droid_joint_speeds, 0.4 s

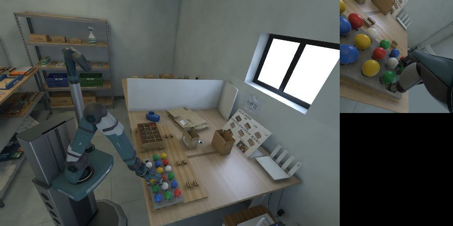R joints -23 17 141 -19 -6, 453 177 843, 10 -3 -99, 88 46 7, 30, tips 16 15 124, 15 78 125, 6 44 74. Torso joints 559. Base. Camera 692 -426 1761, -27 82 -51, 93 37 10

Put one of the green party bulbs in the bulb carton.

[0.00, 0.12, -0.01, -0.11, 0.00, 0.76, -0.002, -0.003, 0.000, 0.000, 0.000, 0.000, 0.000, 0.000, 0.000, 0.000, 0.000, 0.000, 0.000]
